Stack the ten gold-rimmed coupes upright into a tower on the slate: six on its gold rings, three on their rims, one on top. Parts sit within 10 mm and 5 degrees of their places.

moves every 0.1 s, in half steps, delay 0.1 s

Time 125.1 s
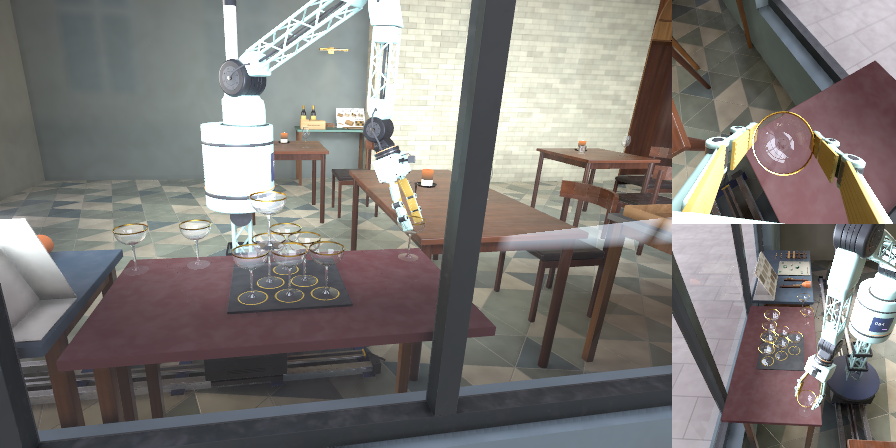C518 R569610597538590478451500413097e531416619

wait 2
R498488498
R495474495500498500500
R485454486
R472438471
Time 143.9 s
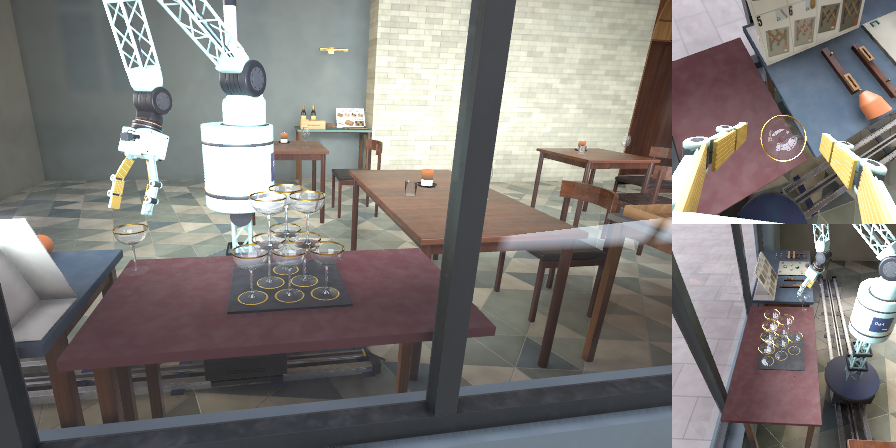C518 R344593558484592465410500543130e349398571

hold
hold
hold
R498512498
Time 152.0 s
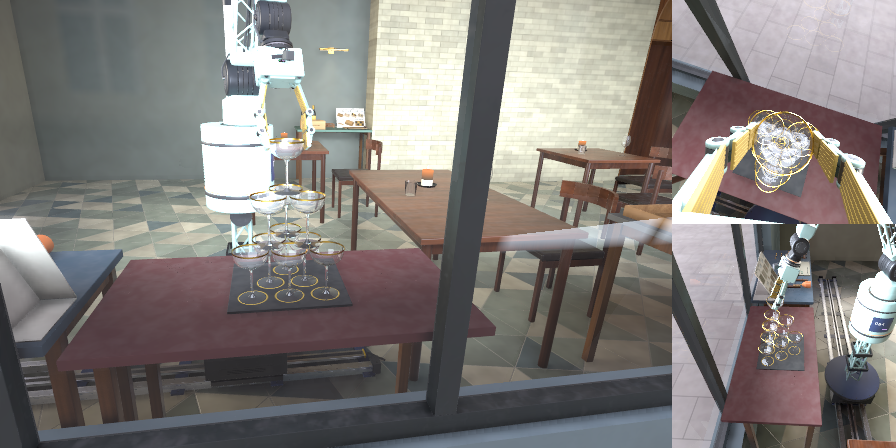C518 R468535531514592464407500464102e436353613

hold
hold
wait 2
R499490504
R495474513
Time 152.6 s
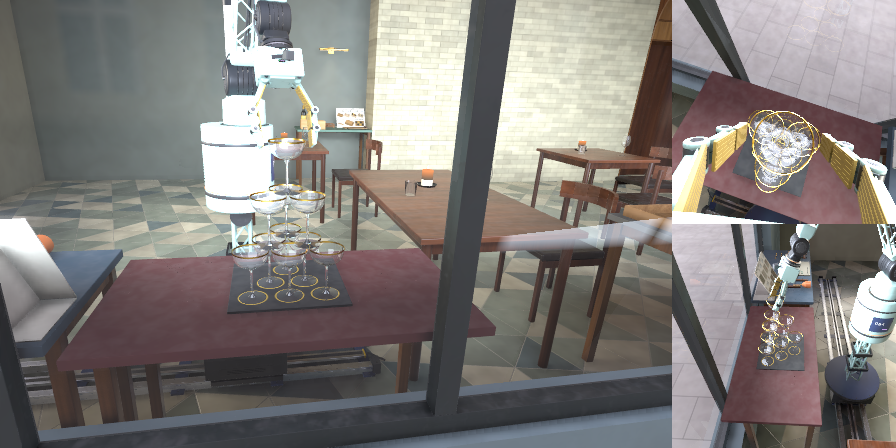C518 R468535531514592464407500464130e436353614

R489454528
R484440543
R479440557
R475446566
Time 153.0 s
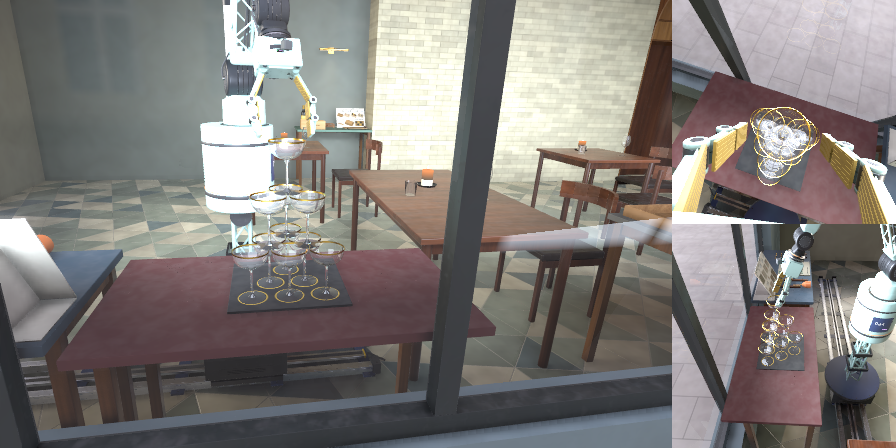C518 R466527536514592463407500464130e432348623

R472454569
R472462569
R475472564
R480482553
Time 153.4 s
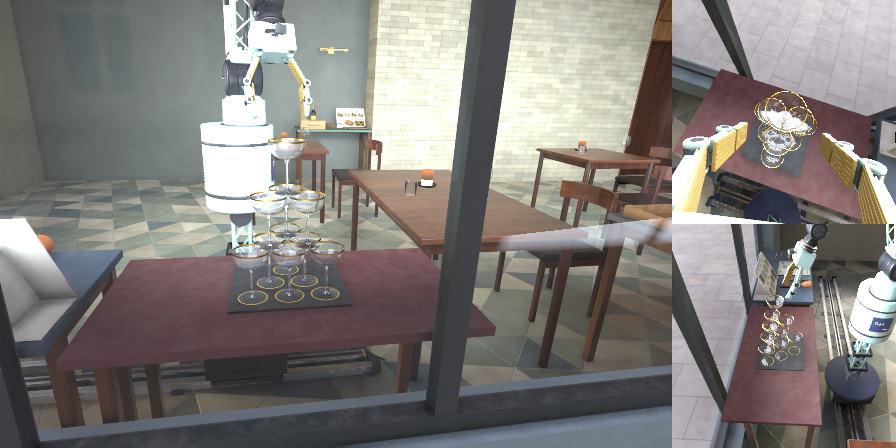C518 R460516551515591462407500464130e424339644

R485490538
R490494524
hold
hold
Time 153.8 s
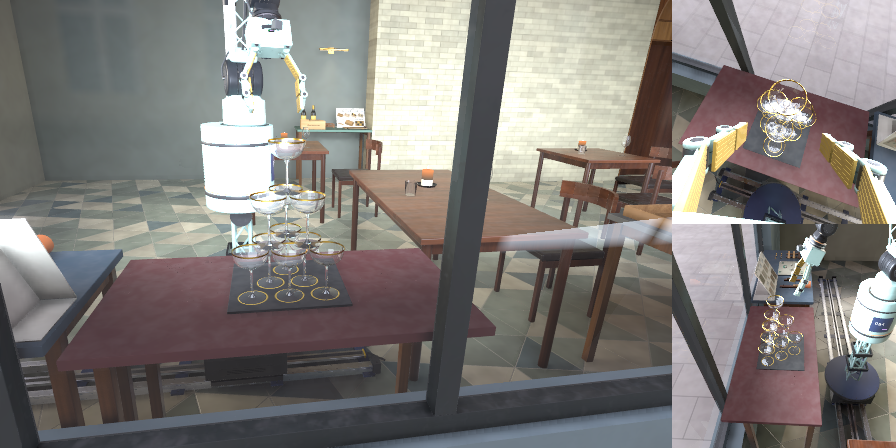C518 R457514559514592463407500464130e422337650

hold
hold
hold
hold
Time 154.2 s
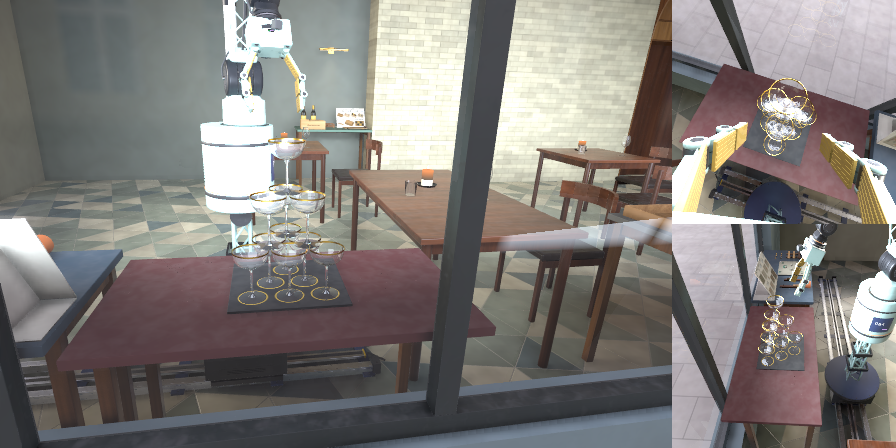C518 R457514559514592464407500464130e422338650

hold
hold
hold
hold
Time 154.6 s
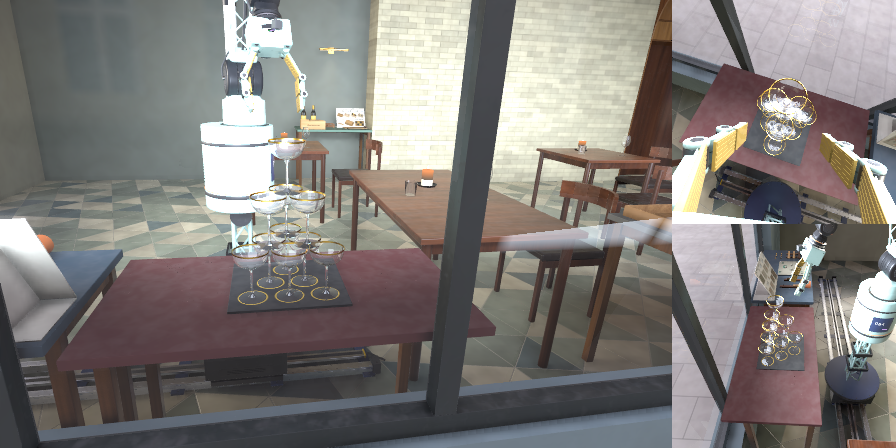C518 R457514558514592464407500464130e422338650

hold
hold
hold
hold
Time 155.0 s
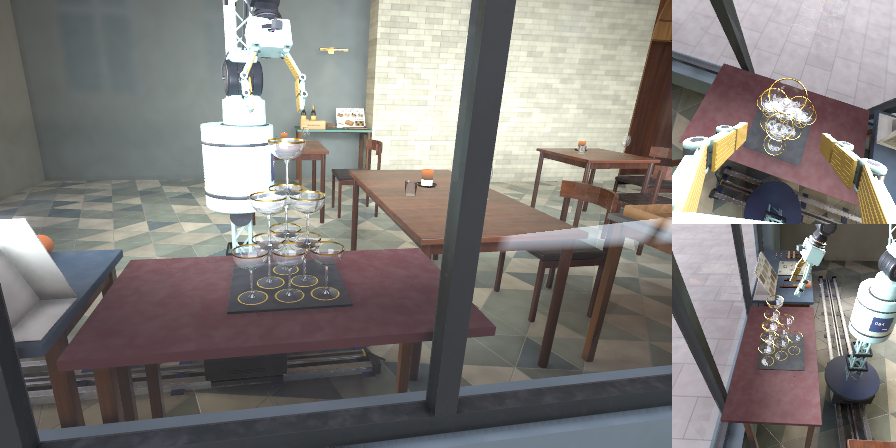C518 R457514558514592464407500464130e422338650

done
